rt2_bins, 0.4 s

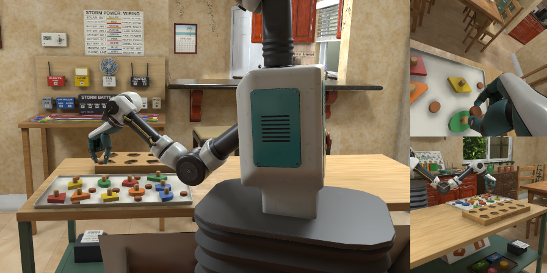R 641 -274 98, 0 0 -100, 100 -3 0, 9, tips 15 29 124, 16 62 126, 6 45 65, -10 42 58, -21 41 53. Base. Camera -95 854 461, 30 -93 -21, -95 -31 2

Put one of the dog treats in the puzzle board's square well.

0 99 55 122 128 128 126 255 128 128 128 128 128 128 128 128 128 128 128 128 128 128 128 128 128 128
